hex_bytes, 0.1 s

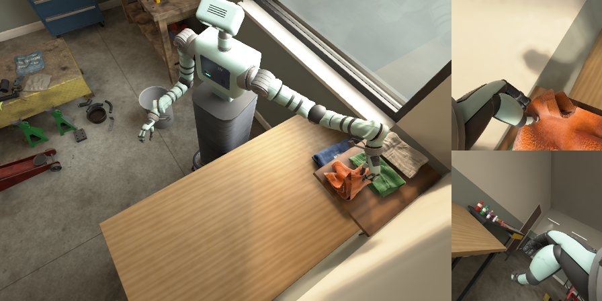R -414 1168 706, -14 78 -61, -50 -59 -64, 42, tips 13 12 105, 18 67 105, 4 67 105. L 602 916 386, 3 99 -12, -22 12 97, 7, tips 14 -25 106, 18 -51 108, 4 -38 98. Base. Camera 1342, 2 88 48, 100 -3 0

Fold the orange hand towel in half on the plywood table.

8008008008008008007888008008008008008008008008007E47C984A8088077CEFFF800800800800800800800800800800800800
